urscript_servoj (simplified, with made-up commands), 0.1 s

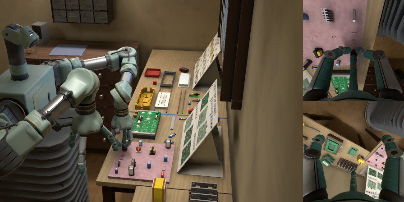R joints 119 60 -85 111 -123 147 88, 386 -320 318, 0 0 -100, 0 100 0, 142, tips 0 -82 147, 71 41 147, -71 41 147. L joints 96 35 -105 126 -121 92 -87, 387 127 60, 0 -1 -100, -87 -50 0, 16, tips 0 16 146, 14 -8 146, -13 -8 146. Torso joints 291. Base. Camera 708 -1236 984, -12 88 -46, 99 14 0
right: servoj([2.0832, 1.0416, -1.4824, 1.9391, -2.1429, 2.5572, 1.5411])
right: rq_move(0)
right: set_thumb([0.000, -0.082, 0.147])
right: set_index([0.071, 0.041, 0.147])
right: set_middle([-0.071, 0.041, 0.147])
left: servoj([1.6747, 0.6077, -1.8358, 2.1961, -2.1076, 1.6068, -1.5144])
left: rq_move(227)
left: set_thumb([0.000, 0.016, 0.146])
left: set_index([0.014, -0.008, 0.146])
left: set_middle([-0.013, -0.008, 0.146])
set_torso([0.291])
set_base([0.000, 0.000, 0.0000])

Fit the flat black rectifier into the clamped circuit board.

right: servoj([2.0829, 1.0420, -1.4812, 1.9397, -2.1420, 2.5570, 1.5419])
left: servoj([1.6235, 0.4132, -1.8177, 2.1102, -2.1374, 1.6129, -1.4071])
left: set_index([0.014, -0.007, 0.146])
left: set_middle([-0.014, -0.008, 0.146])
set_base([0.000, 0.000, -0.0002])
